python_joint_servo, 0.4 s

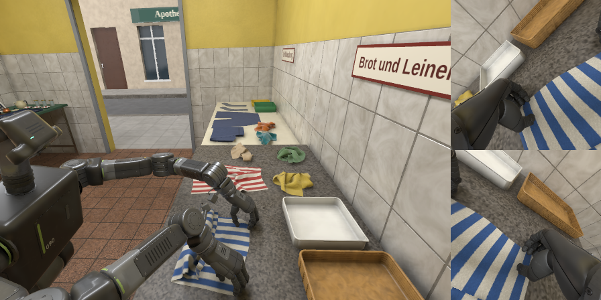R joints 112 28 -101 86 -116 75 -101, 644 -128 16, 0 0 -100, 97 -26 0, 28, tips 15 26 124, 21 68 126, 4 69 125, -12 69 121, -28 71 109. L joints 96 20 -75 65 62 -68 31, 706 82 15, 0 0 -100, -97 26 0, 28, tips 15 -25 124, 21 -68 125, 4 -69 125, -13 -69 122, -27 -71 109. Torso joints 170. Base. Camera 635 -550 604, 2 91 -41, 100 -3 -3
right.servo_j([1.949, 0.486, -1.758, 1.509, -2.028, 1.318, -1.770])
right.gripper.move(0.028)
right.move_thumb(0.015, 0.026, 0.124)
right.move_index(0.021, 0.068, 0.126)
right.move_middle(0.004, 0.069, 0.125)
right.move_ring(-0.012, 0.069, 0.121)
right.move_little(-0.028, 0.071, 0.109)
left.servo_j([1.677, 0.342, -1.309, 1.130, 1.082, -1.186, 0.534])
left.gripper.move(0.028)
left.move_thumb(0.015, -0.025, 0.124)
left.move_index(0.021, -0.068, 0.125)
left.move_middle(0.004, -0.069, 0.125)
left.move_ring(-0.013, -0.069, 0.122)
left.move_little(-0.027, -0.071, 0.109)
torso.move(0.170)
base.move(0.000, 0.000, 0.000)

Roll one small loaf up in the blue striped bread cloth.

right.servo_j([1.938, 0.485, -1.763, 1.505, -2.037, 1.309, -1.766])
right.move_thumb(0.015, 0.025, 0.125)
right.move_index(0.022, 0.068, 0.125)
left.servo_j([1.670, 0.338, -1.310, 1.121, 1.079, -1.178, 0.530])
left.gripper.move(0.029)
